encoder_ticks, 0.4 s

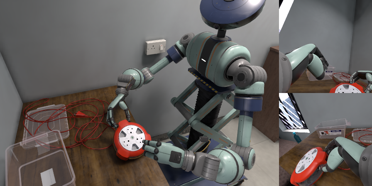R joints 49 13 -44 92 48 -63 56, 600 90 100, -13 69 -71, 98 18 -1, 49, tips 15 14 124, 21 77 125, 4 79 126, -13 75 122. L joints 14 27 20 105 93 -51 -6, 574 312 193, 46 -83 -33, -75 -15 -65, 0, tips 21 -44 80, 17 -48 124, 6 -43 74, -10 -40 66. Torso joints 270. Camera 755 716 708, -30 -77 -57, -93 36 1
2609,2191,1552,3099,2591,1332,2683,49,15,14,124,21,77,125,4,79,126,-13,75,122,2203,2358,2273,3245,3111,1466,1976,0,21,-44,80,17,-48,124,6,-43,74,-10,-40,66,270

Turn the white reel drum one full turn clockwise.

2761,2131,1494,3078,2541,1148,2722,34,18,55,112,20,55,120,4,65,122,-11,64,119,2192,2323,2236,3262,3074,1497,1970,0,21,-44,80,17,-48,124,6,-43,74,-10,-40,66,270
